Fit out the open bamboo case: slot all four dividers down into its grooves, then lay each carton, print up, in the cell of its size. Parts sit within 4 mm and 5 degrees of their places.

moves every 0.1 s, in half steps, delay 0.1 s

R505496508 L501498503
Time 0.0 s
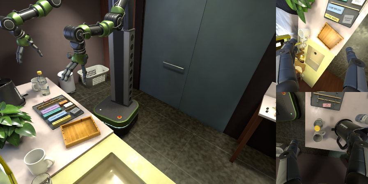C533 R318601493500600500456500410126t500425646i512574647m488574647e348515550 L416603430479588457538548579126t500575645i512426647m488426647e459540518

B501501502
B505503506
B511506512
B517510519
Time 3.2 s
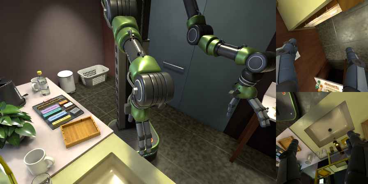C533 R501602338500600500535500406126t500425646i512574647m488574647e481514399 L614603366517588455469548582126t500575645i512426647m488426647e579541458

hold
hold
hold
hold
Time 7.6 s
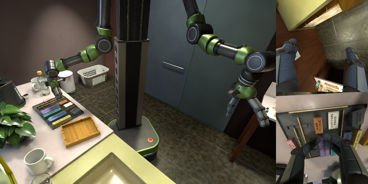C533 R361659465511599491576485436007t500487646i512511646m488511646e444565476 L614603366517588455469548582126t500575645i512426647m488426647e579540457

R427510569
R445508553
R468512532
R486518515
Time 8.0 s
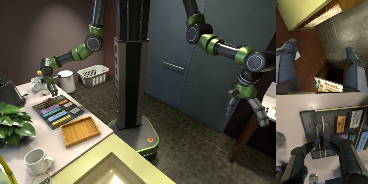C533 R350661475511599491576485437007t500487646i512511646m488511646e433563476 L614603366517588455469548582126t500575645i512426647m488426647e580540457

hold
R502508501
hold
hold
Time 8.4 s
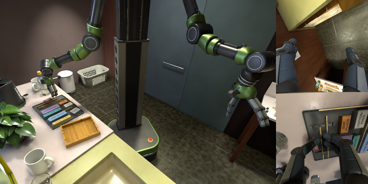C533 R350663475511599491576486437007t500487646i512511646m488511646e431562476 L614603366517588455469548582126t500575645i512426647m488426647e580540457

hold
hold
R501498503
hold
R501498506
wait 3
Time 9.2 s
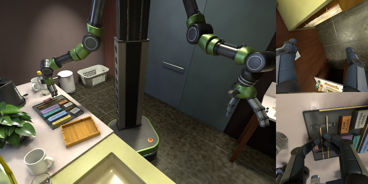C533 R350663476511599491576486437007t500487646i512511646m488511646e431562476 L614603366517588455469548582126t500575645i512426647m488426647e580540457

R503514499
R503528499
R503540499
R500540500
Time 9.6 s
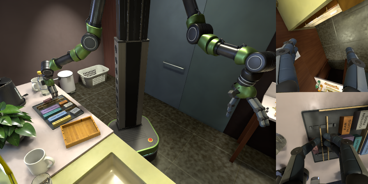C533 R350668475511599491576486437007t500487646i512511646m488511646e429562476 L614603366517588455469548582126t500575645i512426647m488426647e580540457

R502534501
R499524502
R501514503
R500508504
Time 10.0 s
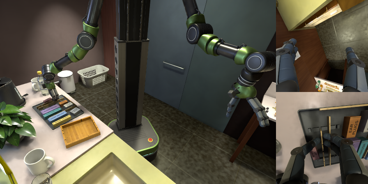C533 R350672475511599491576486437007t500487646i512511646m488511646e424560475 L614603366517588455469548582126t500575645i512426647m488426647e580540457

hold
R501502503
hold
Rt500504500i500496500m500496500
Rt500505500
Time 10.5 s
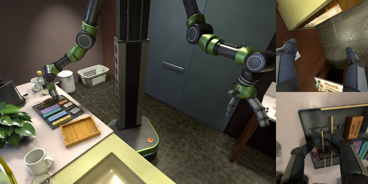C533 R350673475511599491576486437004t500489646i512510647m488510647e423560475 L614603366517588455469548582126t500575645i512426647m488426647e580540457

Rt500505500i500495500m500495500
Ri500495500m500495500
Rt500506497i500496498m500496498
Rt500515491i500489494m500489494
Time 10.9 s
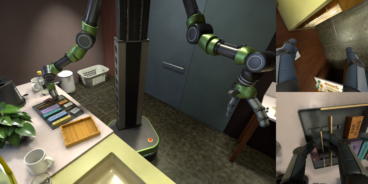C533 R350673475511599491576486437000t500491646i512508647m488508647e423560475 L614603366517588455469548582126t500575645i512426647m488426647e580540457

Rt500524485i500483490m500483490
Rt500524485i500481490m500481490
Rt500522487
R501490503
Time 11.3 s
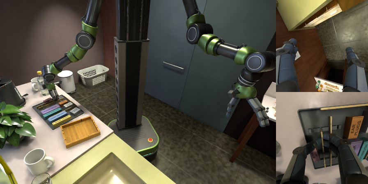C533 R350673475511599491576486437000t500493644i512507646m488507646e423560475 L614603366517588455469548582126t500575645i512426647m488426647e580540457

R501478503
R501458503
R502444501
R502452501
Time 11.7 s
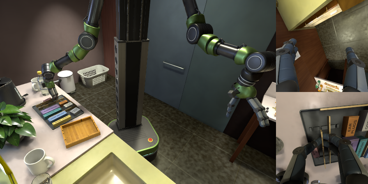C533 R350667475511599491576486437000t500493644i512507646m488507646e429562476 L614603366517588455469548582126t500575645i512426647m488426647e580540457

hold
hold
hold
hold
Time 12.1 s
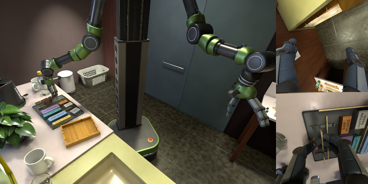C533 R350664475511599491576486437000t500493644i512507646m488507646e431562476 L614603366517588455469548582126t500575645i512426647m488426647e580540457

hold
R508476495502492501500
R520454487502484501500
R540450471499472502500
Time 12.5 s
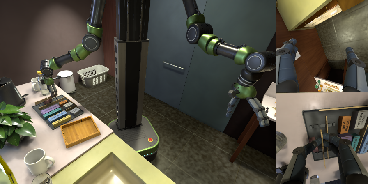C533 R351659474511599492580487441000t500493644i512507646m488507646e435563476 L614603366517588455469548582126t500575645i512426647m488426647e580540457

R560462455500462500500
R575480439500456500500
R585492431500454500500
R591498425497454501500
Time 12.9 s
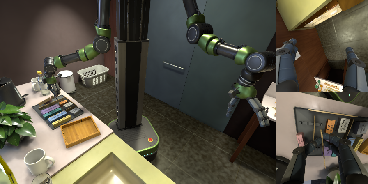C533 R365656463512599496592487464000t500493644i512507646m488507646e450565477 L614603366517588455469548582126t500575645i512426647m488426647e580540457

R594500425497454501500
R594500425497454501500
R594500425500454500500
R594500425500454500500t500521489i500480490m500480490
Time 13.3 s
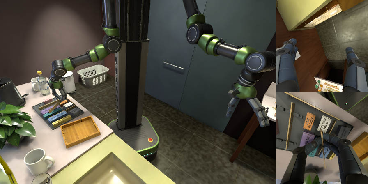C533 R381656449513599500599487491000t500493644i512507646m488507646e462565482 L614603366517588455469548582126t500575645i512426647m488426647e579540457

R594500425498454499500
R594500425498454499500
R593500422498454499500
R593500422498454499500
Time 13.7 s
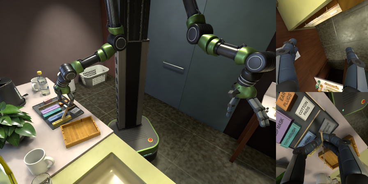C533 R398656436512599504597488519000t500493644i512507646m488507646e467563489 L614603366517588455469548582126t500575645i512426647m488426647e579540457

R594502425498454499500
R591504425498454499500
R585512431498454499500
R570524443497460498500
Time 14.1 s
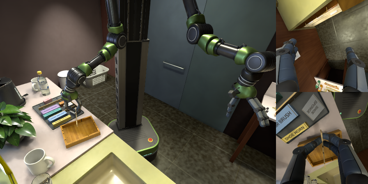C533 R412656425510599507590488542000t500493644i512507646m488507646e464563495 L614603366517588455469548582126t500575645i512426647m488426647e579540457

R551536457497470498500
R530538476497482498500
R512532489498492499500
R503520499
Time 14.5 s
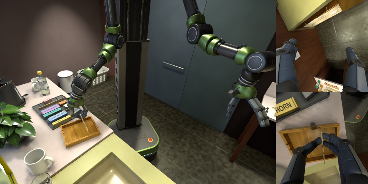C533 R419662419510599507583488555000t500493644i512507646m488507646e461563493 L614603366517588455469548582126t500575645i512426647m488426647e579540457

R500508500
hold
hold
hold
R497504501498500499500
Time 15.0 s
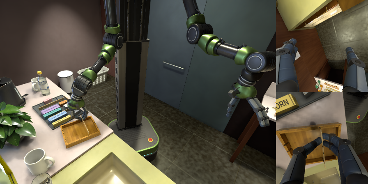C533 R419664419510599507583488555000t500493644i512507646m488507646e461564492 L614603366517588455469548582126t500575645i512426647m488426647e579540457

R496508500498502496500
R497512501496502495500
R497510501493500496500
R499510502495500497500
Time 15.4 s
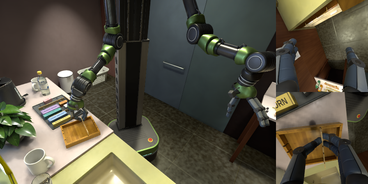C533 R418666418513599504583487555000t500493644i512507646m488507646e461564491 L614603366517588455469548582126t500575645i512426647m488426647e579540457

R499510502497500498500
R501510503
R501510503498500499500
R498506503
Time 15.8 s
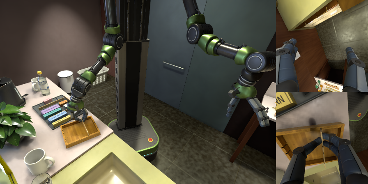C533 R419668418514599503583487555000t500493644i512507646m488507646e461564491 L614603366517588455469548582126t500575645i512426647m488426647e579540457

R497504505500500500500
R497502505502500501500
R498504506503500502500
R500508504505500503500
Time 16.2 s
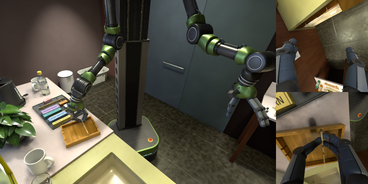C533 R418668419513599504583487555000t500493644i512507646m488507646e460564490 L614603366517588455469548582126t500575645i512426647m488426647e579540457

R499514502505500503500
R499520502
R499522502
R499516502
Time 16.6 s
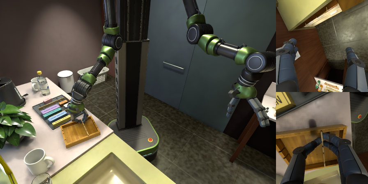C533 R418672419512599506583487554000t500493644i512507646m488507646e459564488 L614603366517588455469548582126t500575645i512426647m488426647e579540457

Rt500516492i500485493m500485493
R499496502t500505498i500495498m500495498
R499490502t500499500i500501500m500501500
R499476502t500498500i500502500m500502500
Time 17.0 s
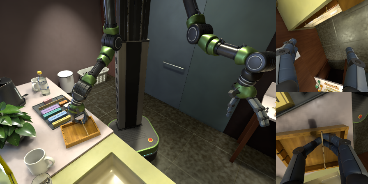C533 R418672419512599506583487554000t500492645i512508646m488508646e459564488 L614603366517588455469548582126t500575645i512426647m488426647e579540457

R499462502t500497500i500503500m500503500
R501454503
R503454499499500502500i500496500m500496500
R516468482497500508500
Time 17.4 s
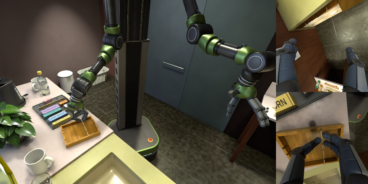C533 R418665419511599506583487554004t500489645i512510646m488510646e461564492 L614603366517588455469548582126t500575645i512426647m488426647e579540457

R530484457494500513500t500499500m500495500
R541496441491500518500t500503499i500497499m500497499
R542500439489500517500t500513494i500491495m500491495
R530500457t500503501i500498500m500498500
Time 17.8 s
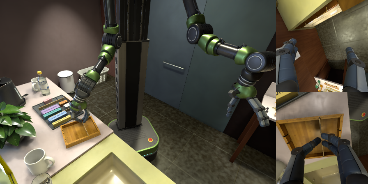C533 R424663410502600502584497555000t500492643i512504645m488504645e457564492 L614603366517588455469548582126t500575645i512426647m488426647e579540457

Rt500501502
R504498498497500501500
R501500503t500503499i500497499m500497499
R501506503t500513493i500489495m500489495
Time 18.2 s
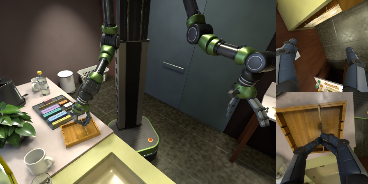C533 R426663408500600500584500555000t500494645i512504646m488504646e456564491 L614603366517588455469548582126t500575645i512426647m488426647e579540457

R501516503500500500500t500521487i500482491m500482491
R499522502t500516491i500487493m500487493
R499524502t500508496i500493497m500493497
R501524503t500501500i500499500m500499500
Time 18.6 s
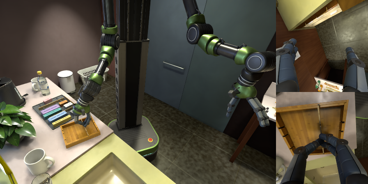C533 R426666408500600500584500555000t500497643i512501645m488501645e456564489 L614603366517588455469548582126t500575645i512426647m488426647e579540457

R501522503t500498501i500502501m500501501
R501514503m500501500
R501508503
hold
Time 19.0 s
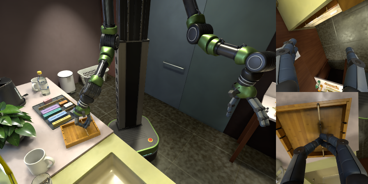C533 R426668408500600499584500555000t500494644i512502645m488502645e456564488 L614603366517588455469548582126t500575645i512426647m488426647e579540457

hold
R499512502
R501516503
R501520503
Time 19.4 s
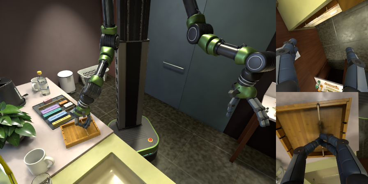C533 R426668408500600500584501555000t500494644i512501644m488501644e456564488 L614603366517588455469548582126t500575645i512426647m488426647e580540457

R501522503t500500499m500502501
R499522502
Rt500509496i500496499m500496499
Rt500518490i500489495m500489495
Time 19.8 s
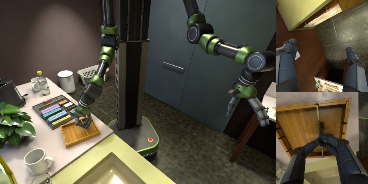C533 R427669408499600499584501555000t500494643i512500643m488500643e455564487 L615603366517588455469548582126t500575645i512426647m488426647e580540457

Rt500522487i500486493m500486493
Rm500486493
R499516502t500520489i500487494m500487494
R500502504t500513494i500493497m500493497
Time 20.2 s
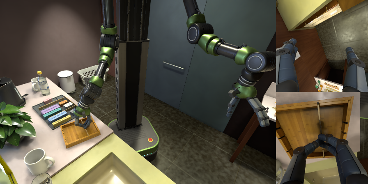C533 R426669407499600499584501555000t500497641i512498642m488498642e455565487 L614603366517588455469548582126t500575645i512426647m488426647e580540457

R500488504t500500501i500504502m500504502
R500480504t500491504i500512504m500512504
R501474503t500491503i500512503m500512503
R501466503
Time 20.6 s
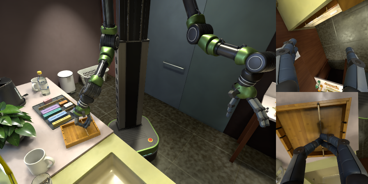C533 R426666407500600500584500555002t500489645i512509646m488509646e456564489 L614603366517588456469548582126t500575645i512426647m488426647e579540457

R500462504500502500500t500495501i500506501m500506501
R491464511500508500500
R479472518500516500500
R458484535500526500500
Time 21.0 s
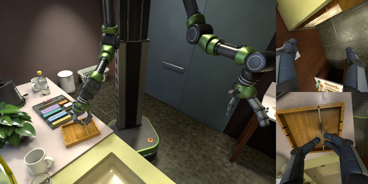C533 R425661409500600500586500551010t500486646i512513647m488513647e457564492 L614603366517588455469548582126t500575645i512426647m488426647e579540457

R439490551500536500500
R419496567500544500500
R407498578500546500500
R399498583502546501500
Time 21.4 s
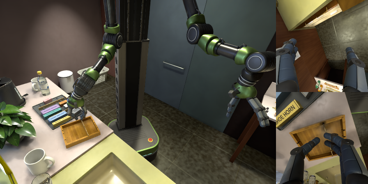C533 R410660421501600499597499526010t500486646i512513647m488513647e461563494 L614603366517588455469548582126t500575645i512426647m488426647e579540457

R398498584502546501500
R397500583502546501500
R398500584502546501500
R397500586501546503500
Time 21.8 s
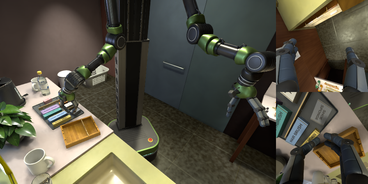C533 R395660433501600500600499502010t500486646i512513647m488513647e464564489 L614603366517588455469548582126t500575645i512426647m488426647e579540457

R397500586501546503500
R397500586502546501500
R395498585502546501500
R395498585502548501500
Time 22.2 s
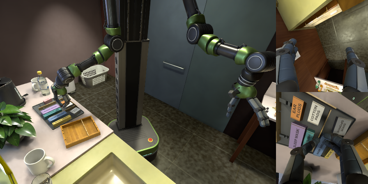C533 R374660450501600499596499471010t500486646i512513647m488513647e460565481 L614603366517588455469548582126t500575645i512426647m488426647e579540457

R397500583502548501500
R400502581502546501500
R408506576502544501500
R423514565502538501500
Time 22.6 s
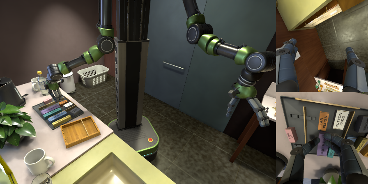C533 R359660462500600499586499448010t500486646i512513647m488513647e447565476 L614603366517588455469548582126t500575645i512426647m488426647e579540457

R443524549502532501500
R467528529
R487526513
R498518503500502500500
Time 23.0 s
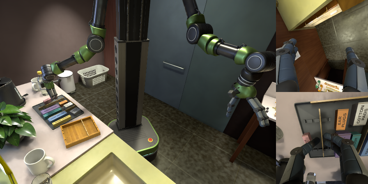C533 R351665468500600500577500437010t500486646i512513647m488513647e436563474 L614603366517588455469548582126t500575645i512426647m488426647e580540457

hold
hold
hold
R509498508
R515500514502502501500
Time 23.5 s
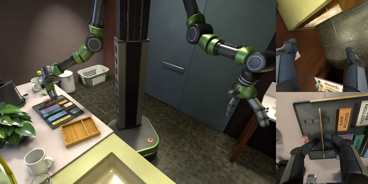C533 R351666468500600500577500436010t500486646i512513647m488513647e435563474 L614603366517588455469548582126t500575645i512426647m488426647e580540457

R515508514
R508516510
R502524504
R499528502
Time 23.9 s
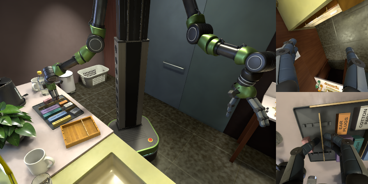C533 R353668470500600501577500436010t500486646i512513647m488513647e436563474 L614603366517588455469548582126t500575645i512426647m488426647e579540457

R501528503
R501524503
hold
hold
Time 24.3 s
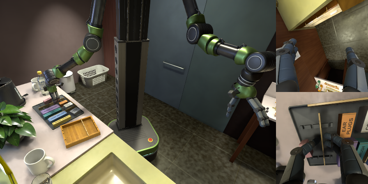C533 R353673470500600501577500436010t500486646i512513647m488513647e432562473 L614603366517588455469548582126t500575645i512426647m488426647e580540457

hold
Rt500505500i500496500m500495500
Rt500506500i500495500
Rt500506500i500495500m500495500
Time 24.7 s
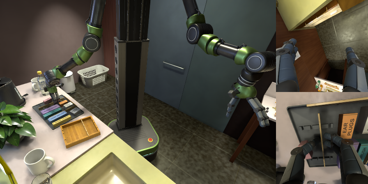C533 R353673470500600501577501436004t500489646i512511647m488510647e432562473 L614603366517588455469548582126t500575645i512426647m488426647e580540457

Rt500505500i500495500m500494500
Rt500502499i500499499m500499499
Rt500511494i500492496m500492496
Rt500520488i500485492m500485492
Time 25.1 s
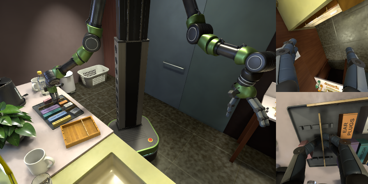C533 R353673470500600501577501436000t500493645i512508646m488508647e432562473 L614603366517588455469548582126t500575645i512426647m488426647e580540457

Rt500525484i500480490m500480489
Rt500524486
R500490500t500522487m500480490
R502480501
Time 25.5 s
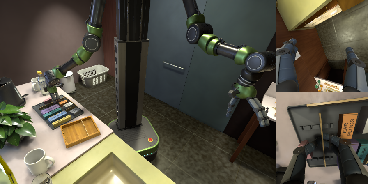C533 R353673470500600501577501436000t500494644i512508646m488508646e432562473 L614603366517588455469548582126t500575645i512426647m488426647e580540457

R501458503
R503440502
R508430495498502499500
R521432485497504498500
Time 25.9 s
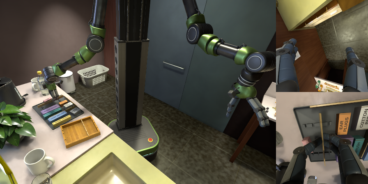C533 R354664469500600500576500435000t500494644i512508646m488508646e439564475 L614603366517588455469548582126t500575645i512426647m488426647e580540457

R542444468497508498500
R562460452498510496500
R582480436496510495500
R594492425496512495500
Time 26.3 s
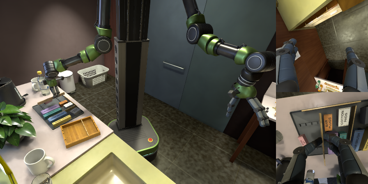C533 R363656462502600499573498432000t500494644i512508646m488508646e450565476 L614603366517588455469548582126t500575645i512426647m488426647e580540457

R601498420494512494500
R604500419493512496500t500521488i500479489m500479489
R604500419493512496500
R604500419494512494500
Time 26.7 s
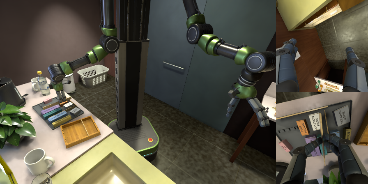C533 R381656447504600496568495427000t500494644i512508646m488508646e457565480 L614603366517588455469548582126t500575645i512426647m488426647e579540457

R601500417494512494500
R603500417494512494500
R602500416493512496500
R603500417493512496500
